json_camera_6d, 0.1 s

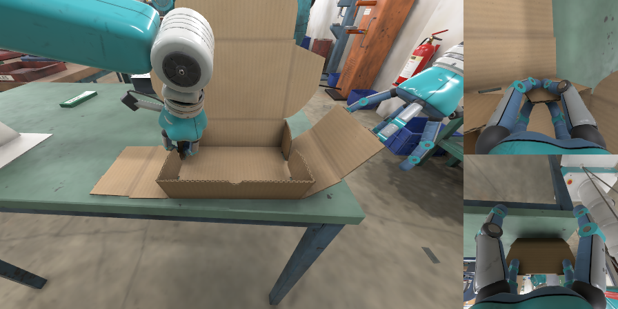R 266 -31 326, -47 68 56, -61 20 -77, 126, tips 0 -70 124, 69 0 124, 0 69 124, -69 0 124. L -109 -18 384, -25 49 84, -63 -74 24, 4, tips 0 9 124, 8 0 123, 0 -8 123, -6 0 122. Base. Head 0 40. Camera 269, 0 -77 -64
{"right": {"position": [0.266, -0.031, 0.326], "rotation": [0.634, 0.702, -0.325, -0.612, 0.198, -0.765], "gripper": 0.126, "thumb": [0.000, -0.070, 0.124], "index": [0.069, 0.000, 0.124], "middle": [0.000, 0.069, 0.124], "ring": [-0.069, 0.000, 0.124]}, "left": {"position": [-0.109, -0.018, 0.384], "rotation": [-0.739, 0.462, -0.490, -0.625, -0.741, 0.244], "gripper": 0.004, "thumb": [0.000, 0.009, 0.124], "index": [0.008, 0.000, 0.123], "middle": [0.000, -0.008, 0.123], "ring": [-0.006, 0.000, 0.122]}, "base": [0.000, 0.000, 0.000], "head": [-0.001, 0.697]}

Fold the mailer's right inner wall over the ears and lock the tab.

{"right": {"position": [0.252, -0.038, 0.314], "rotation": [0.636, 0.695, -0.334, -0.627, 0.213, -0.749], "gripper": 0.074, "thumb": [0.000, -0.044, 0.128], "index": [0.031, 0.000, 0.127], "middle": [0.000, 0.030, 0.127], "ring": [-0.031, 0.000, 0.127]}, "left": {"position": [-0.110, -0.014, 0.386], "rotation": [-0.746, 0.434, -0.506, -0.606, -0.758, 0.243], "gripper": 0.000, "thumb": [0.000, -0.017, 0.103], "index": [-0.026, 0.000, 0.091], "middle": [0.000, 0.025, 0.093], "ring": [0.028, 0.000, 0.090]}, "base": [0.000, 0.000, 0.000], "head": [-0.001, 0.697]}
